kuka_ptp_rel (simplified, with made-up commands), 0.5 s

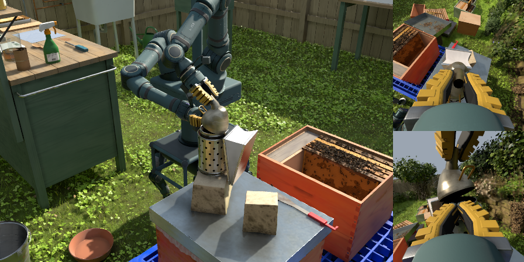R joints -14 105 62 81 -42 -37 123, 426 480 926, 33 92 21, 94 -34 1, 0. L joints 4 17 -17 100 -68 73 -62, 449 528 1041, -22 72 -66, 96 29 0, 15. Torso joints 13. Camera 1355 1426 1620, -60 -64 -48, -73 69 -2

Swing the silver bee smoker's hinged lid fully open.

R: GRIP(0.4)
L: PTP_REL {A1 0.76, A2 -0.66, A3 0.07, A4 -0.76, A5 1.58, A6 -1.01, A7 -1.91}
L: GRIP(7.8)
